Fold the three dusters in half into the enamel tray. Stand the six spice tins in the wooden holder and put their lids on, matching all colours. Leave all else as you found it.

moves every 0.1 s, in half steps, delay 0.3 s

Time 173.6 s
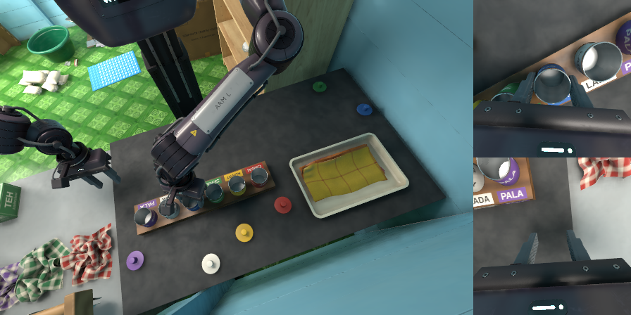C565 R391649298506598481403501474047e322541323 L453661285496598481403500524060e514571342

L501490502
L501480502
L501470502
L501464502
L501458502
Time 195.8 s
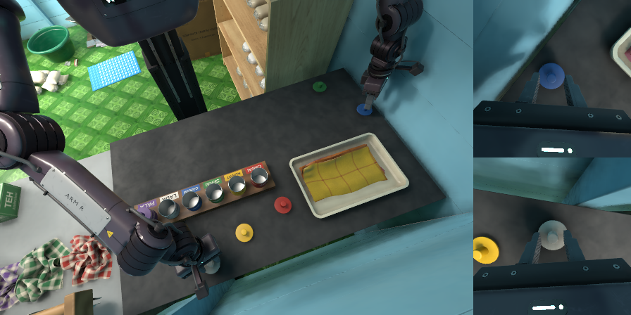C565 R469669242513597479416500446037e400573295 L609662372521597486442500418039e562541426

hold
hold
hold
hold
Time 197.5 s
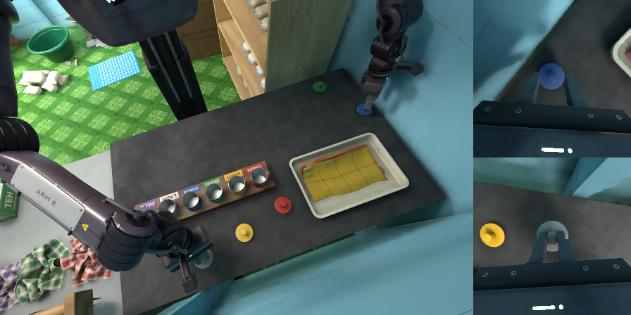C565 R463655248513597479415500447017e387570292 L609662372521597486442500418039e562541426

R462468539
R461474543
R458486546
R459496551e458494509
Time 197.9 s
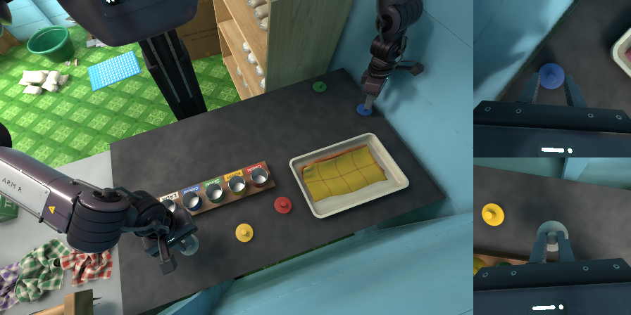C565 R455647256513597479415500447017e375569293 L609662372521597486442500418039e562542426

R458502553
R458502553
R460502553
R460502551
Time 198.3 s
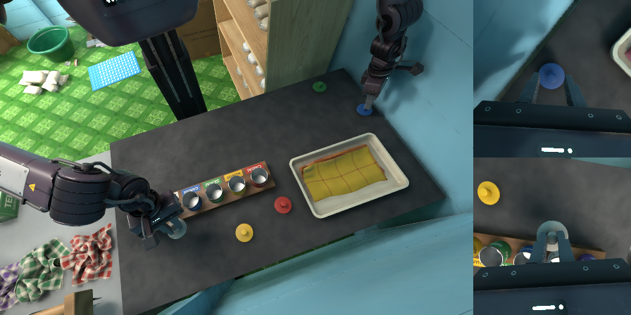C565 R446646267513597479415500447017e364568295 L609662372521597486442500418039e562542426

R467504543
R474508532
R484514518
R492516506
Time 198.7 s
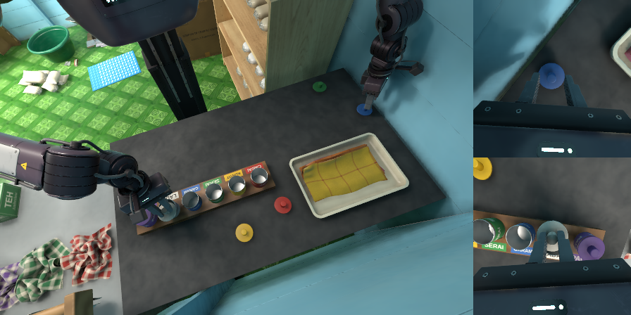C565 R438646278513597479415500447017e355568299 L609662372521597486442500418039e562542426

hold
R498502501
hold
hold
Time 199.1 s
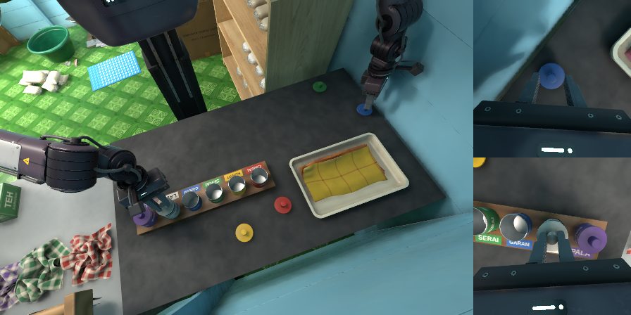C565 R436649280513597479415500447017e353569301 L609662372521597486442500418039e562542426

R498500501
R499504502
R500506500
R498506499
R498504501
R498504501
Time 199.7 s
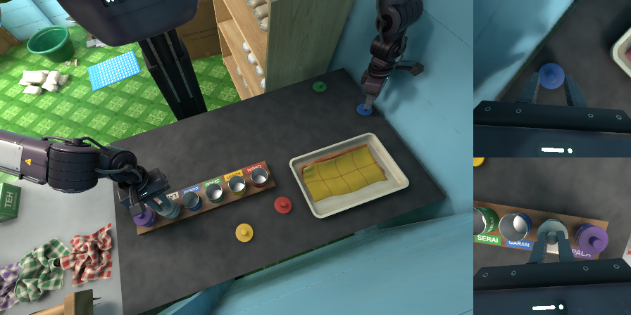C565 R437650280513597479415500447017e354569301 L609662372521597486442500418039e562542426

R498506501
R498506501
R498504501
R498504501
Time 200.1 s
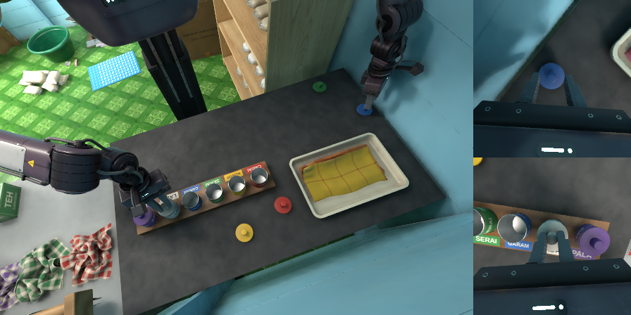C565 R437651280513597479415500447017e354569301 L609662372521597486442500418039e562542426

R498504501
R496504501
hold
hold
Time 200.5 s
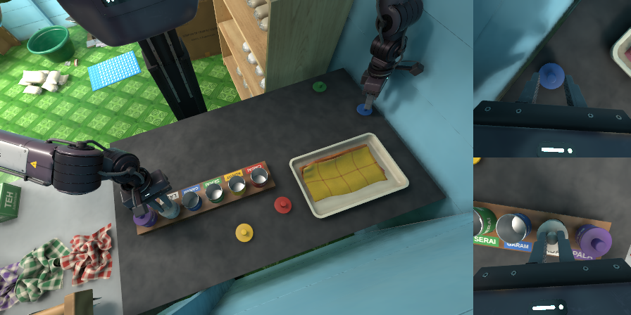C565 R437652280513597479415500447017e354570301 L609662372521597486442500418039e562542426

R498502501500500500514
R498500501
hold
hold
R498498501
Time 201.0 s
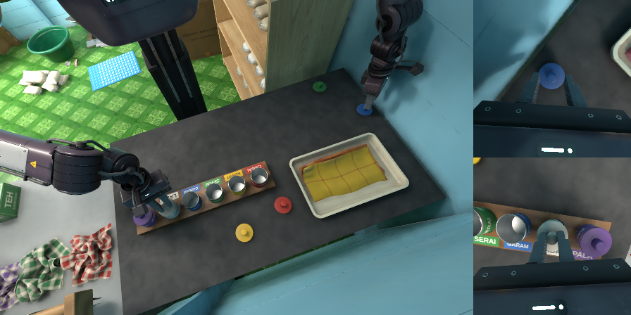C565 R437652280513597479415500447017e354570301 L609662372521597486442500418039e562542426

hold
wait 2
R496490499
R498482499
R500474500
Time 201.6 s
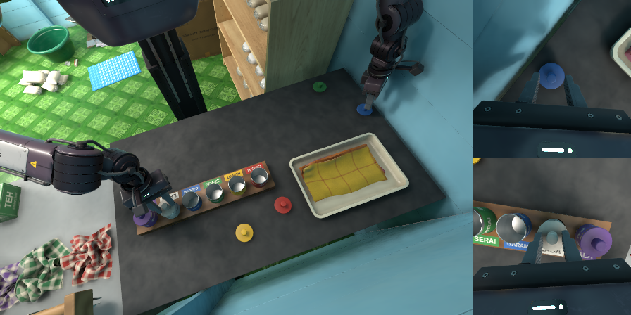C565 R437652280513597479415500447031e354570301 L609662372521597486442500418039e562542426

R504470499
R518474495500498500500
R532482488500494500503
R545492482500494500500
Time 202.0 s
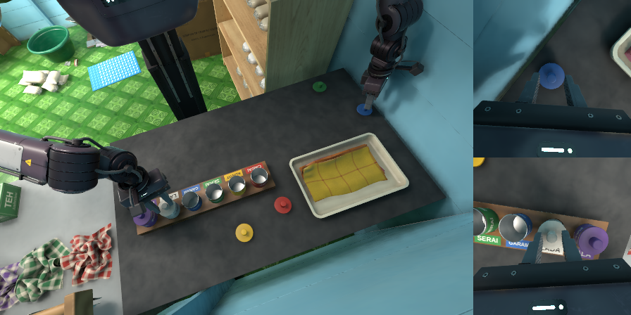C565 R437648280513597479415500447031e354568300 L609662372521597486442500418039e562542426

R554500480500494500505
R556502479500492500500e560504480
R556500479500492500506
R556500479500494500500
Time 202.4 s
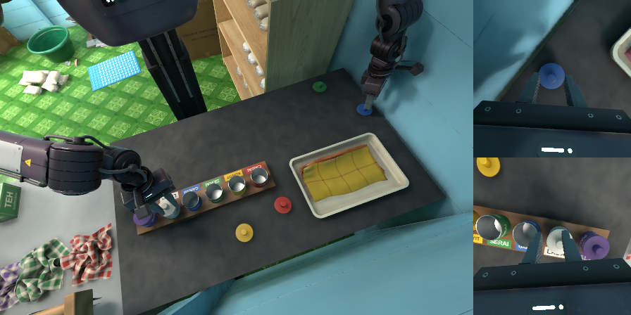C565 R445645276514597480417500444031e363570297 L609662372521597486442501418039e562542426

R555502480498494499500
R555500480499492498500
R555502482501492498500
R554508484500492500500
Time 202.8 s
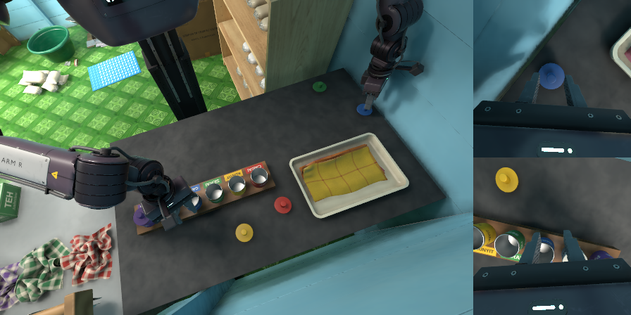C565 R459646271515597481421500439037e376571293 L609662372521597486442500418039e562542426

R556514487498492499500
R557516489498494499500
R557516491500494500500
R556516493500492500500
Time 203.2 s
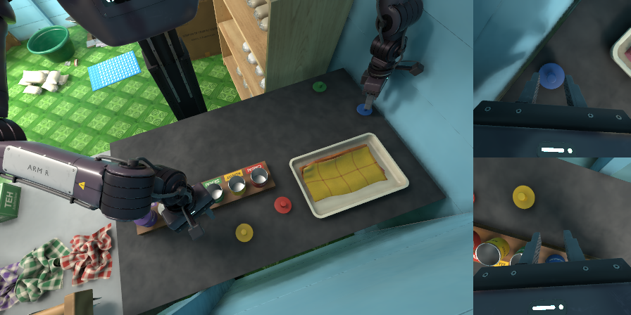C565 R471648267516597482425500434037e388571293 L609662372521597486442501418039e562542426

R554516493499492498500
R546522492499494498500
R537528494500496500500
R526532497500496500500
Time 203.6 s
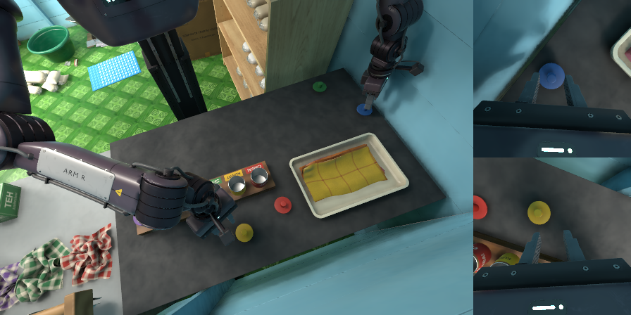C565 R485652265517597483428500430037e402571294 L609662372521597486442500418039e562541426

R515532498
R506526500498498499500
R504516501
R500508500
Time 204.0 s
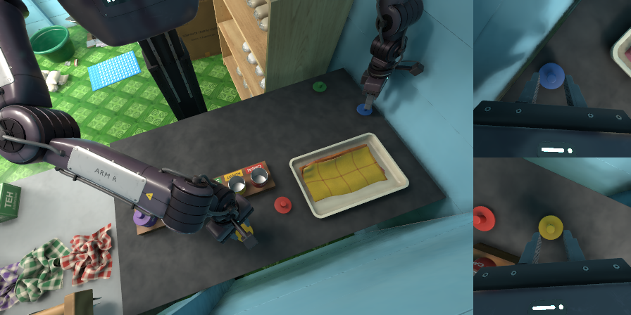C565 R493659264518597483431500428037e411572297 L609662372521597486442500418039e562541426

hold
hold
hold
R498502501
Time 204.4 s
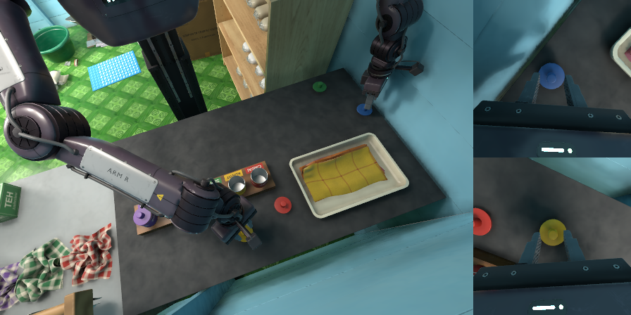C565 R494662263518597483431500427037e412573298 L609662372521597486442500418039e562541426

R498508501
R497514503
R495516503
R496518501501500498500
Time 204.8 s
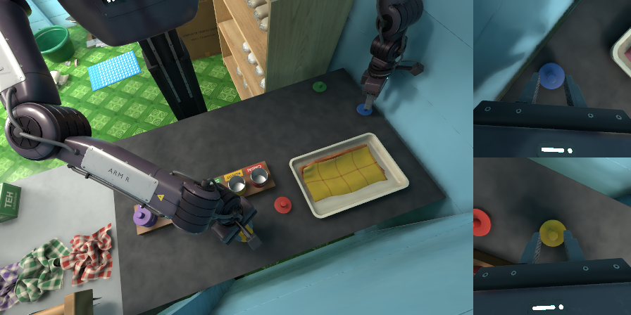C565 R494663263518597483431500427037e413573298 L609662372521597486442500418039e562541426

R496516501
R496514501
R498510501
R498504501
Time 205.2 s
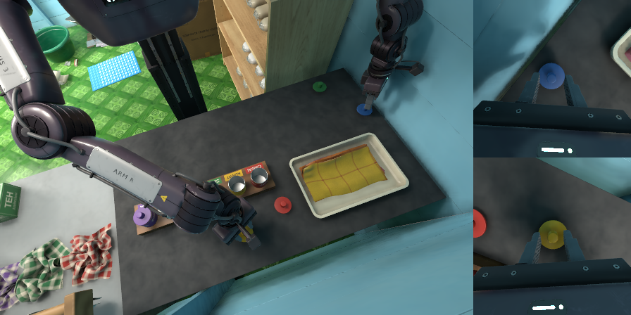C565 R494667263518597483431500427037e413574300 L609662372521597486442500418039e562541426

R498500501
hold
R498498501500500500473
hold
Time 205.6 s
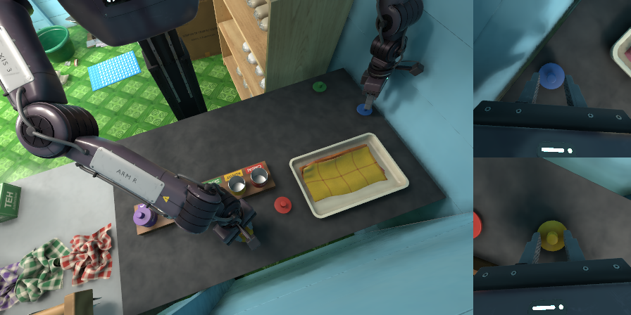C565 R494669263518597483431500427037e414575300 L609662372521597486442500418039e562541426

hold
hold
hold
hold
hold
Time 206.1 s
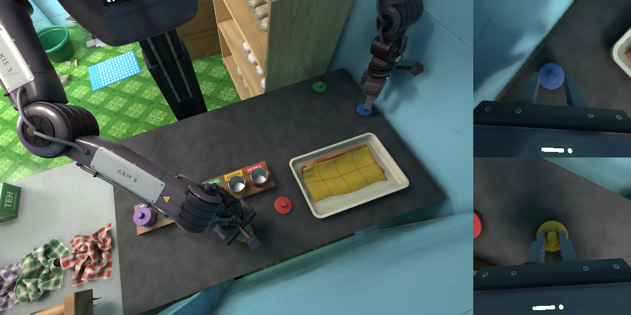C565 R494669263518597483431500427017e414575300 L609662372521597486442500418039e562541426

hold
hold
hold
R495496503
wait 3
R498488501
R498474501e503486490
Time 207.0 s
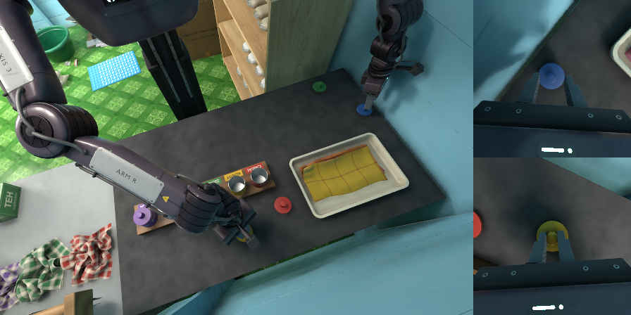C565 R493669263518597483431500427017e414575300 L609662372521597486442500418039e562541426

R498460501
R496450505
R495444517
R494442527
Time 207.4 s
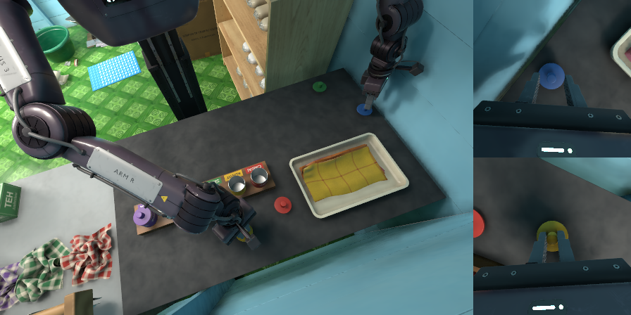C565 R494665263518597483431500427017e412573298 L609662372521597486442500418039e562541427

R492446535
R491450539
R493458546
R491470554
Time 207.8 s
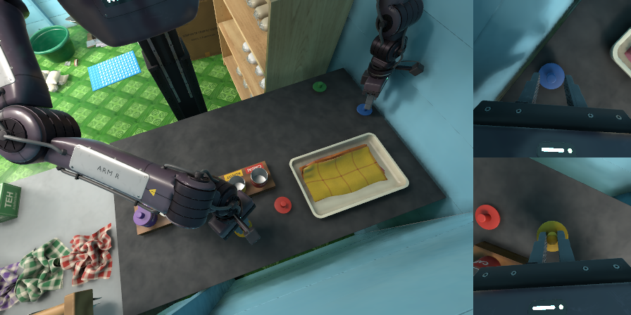C565 R493653268519597483431500427017e407571295 L609662372521597486442500418039e562541427

R489486559
R488496563e496508505
R487500567
R488502565
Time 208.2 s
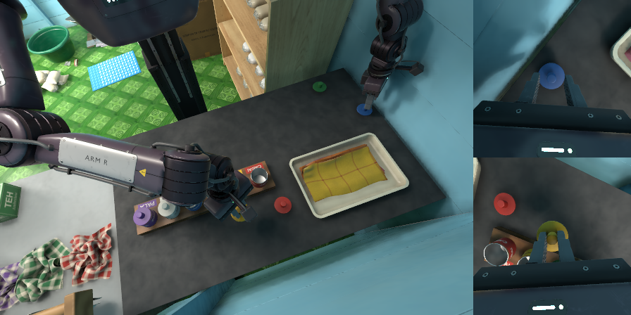C565 R492645278519597483431500427017e404572295 L609662372521597486442500418039e562542426

R490506557
R493508548
R495512532
R496514513
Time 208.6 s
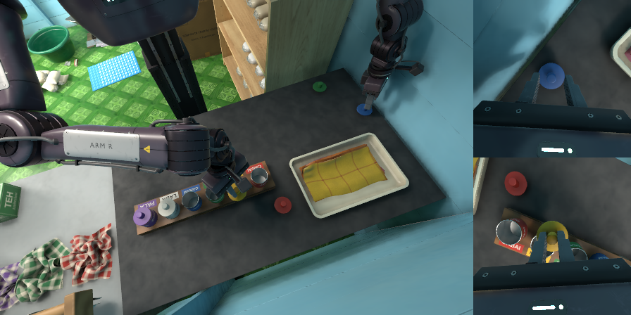C565 R489646292518597483431500427017e402575297 L609662372521597486442500418039e562541426

hold
R496502501
hold
hold
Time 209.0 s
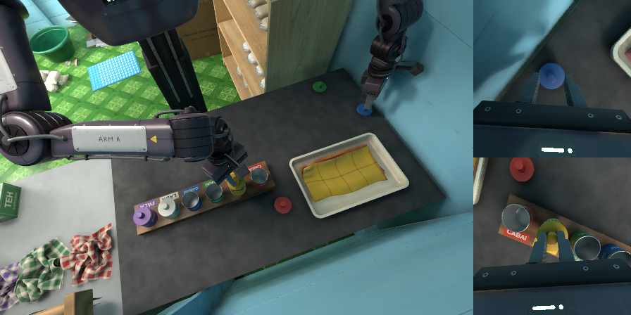C565 R489649298518597483431500427017e402577298 L609662372521597486442500418039e562541426

R500500500
R502502501
R500504500
R498504499498500499500
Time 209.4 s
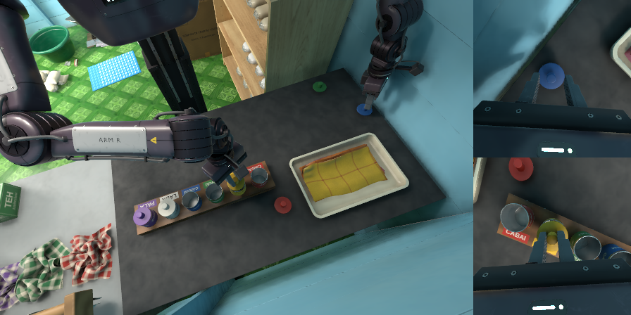C565 R489649297518597483431500427017e402577298 L609662372521597486442500418039e562541426

R496506501
R496506501
R498504501
R498502501
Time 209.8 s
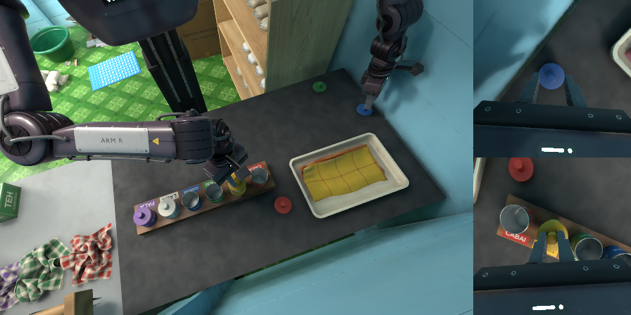C565 R489650297518597482431500427017e402578298 L609662372521597486442500418039e562541426

R498502501
R498504499
R498504501
R498502501
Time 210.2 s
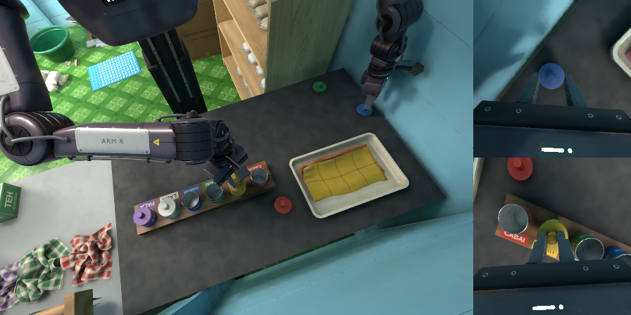C565 R489651297518597482431500427017e402578299 L609662372521597486442500418039e562541426

R498502501
hold
hold
R498500501500500500513
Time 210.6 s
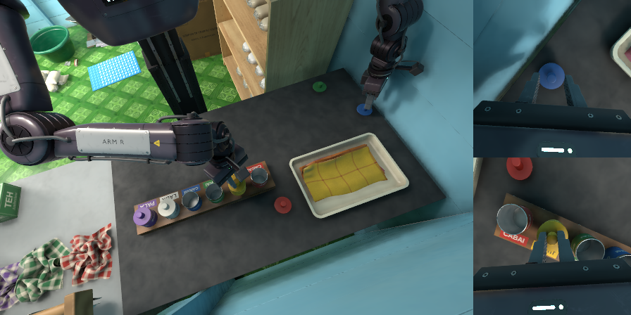C565 R489652297518597482431500427017e402578299 L609662372521597486442500418039e562541426

R498498501
hold
hold
hold
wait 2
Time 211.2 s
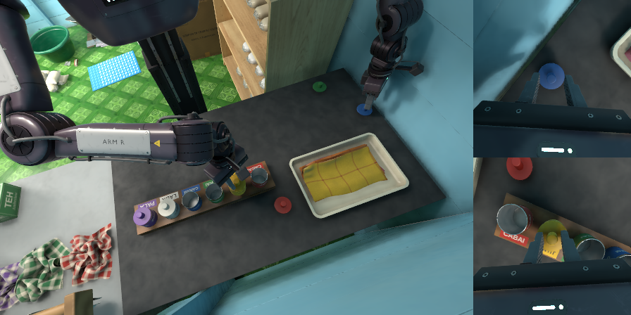C565 R489652297518597483431500427030e402578299 L609662372521597486442500418039e562541426

hold
R498488499
R498478501
R495468503
R489466503500500500505e506476485
R473470509500504500500e496470478
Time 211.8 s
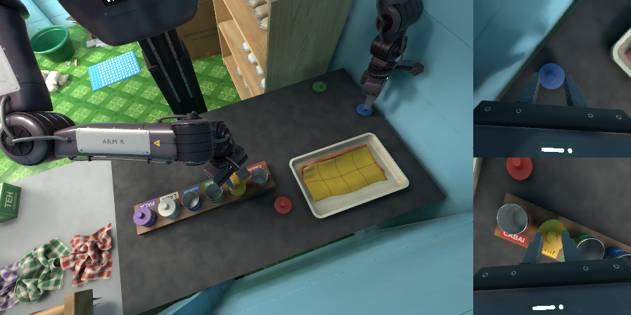C565 R489650297518597483431500427030e402578298 L609662372521597486442500418039e562541426

R454478516499508502510e481472478
R438486522501510502500e471472477
R428490525502512501504e463466477
R421492528502514501500e459462476
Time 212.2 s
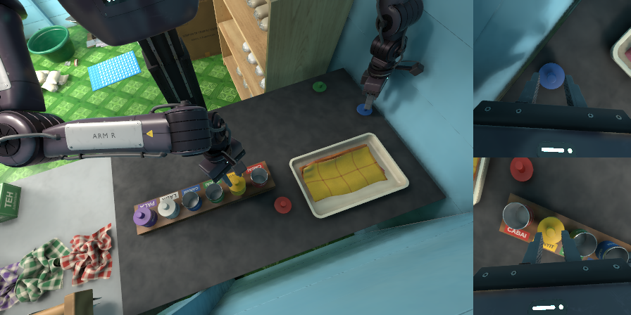C565 R485644299518597482430500429039e400573294 L609662372521597486442500418039e562541426

R422494526501512502503e464462479
R423498515503512503500e460458480
R422500505502512501500e451456484
R420504498502512501500e438470493
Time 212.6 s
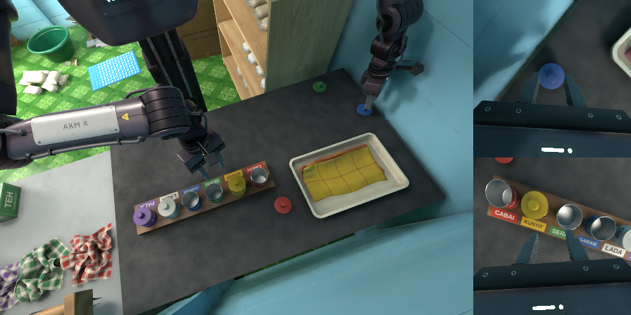C565 R470642304515597481423500436047e390565289 L609662372521597486442500418039e562542426

R419506493502512501503
R419506492502512501500
R419506493502512501500
R419506493500512500500
